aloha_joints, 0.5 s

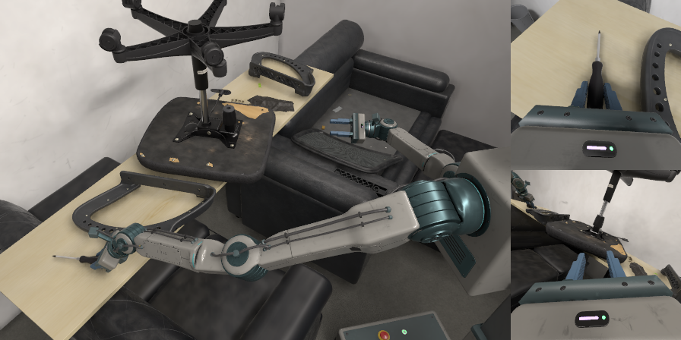R joints 45 -16 37 84 -63 -125, 764 158 916, 25 97 2, 86 -23 45, 40. L joints 17 63 28 42 -33 28, 383 1040 822, 24 67 -71, 94 -34 0, 30. Torso joints 742. Camera -366 685 1865, 70 -13 -70, -19 -98 0
[0.289, 1.104, 0.491, 0.725, -0.581, 0.496, 0.27, 0.788, -0.277, 0.644, 1.458, -1.105, -2.185, 0.36, 0.742]

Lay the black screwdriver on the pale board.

[0.288, 1.101, 0.494, 0.717, -0.581, 0.503, 0.18, 0.787, -0.277, 0.644, 1.458, -1.106, -2.185, 0.36, 0.742]
